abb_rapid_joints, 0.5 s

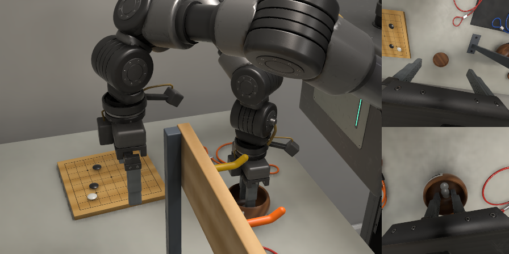R joints 114 -11 -116 127 -52 3 -137, 316 0 42, 0 0 -100, 1 100 0, 27. L joints 126 7 -121 79 -72 40 158, 580 120 235, 0 0 -100, 0 100 0, 110. Torso joints 625. Base. Camera 662 868 784, -21 -83 -52, -97 24 1
T_ROB_R: MoveAbsJ [114.5,-10.9,-115.8,126.6,-51.9,2.9,-136.9], vmax, fine, tool0;
T_ROB_R: g_MoveTo 26.6;
T_ROB_L: MoveAbsJ [125.8,7.0,-121.4,78.7,-71.7,39.9,158.2], vmax, fine, tool0;
T_ROB_L: g_MoveTo 110.0;
Set_torso [624.9];
Set_base [0.0,0.0,0.0];

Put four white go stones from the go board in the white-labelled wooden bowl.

T_ROB_R: MoveAbsJ [119.2,-1.9,-116.8,121.1,-52.2,12.0,-142.1], vmax, fine, tool0;
T_ROB_R: g_MoveTo 36.2;
T_ROB_L: MoveAbsJ [125.8,7.0,-121.4,78.6,-71.7,39.9,158.1], vmax, fine, tool0;
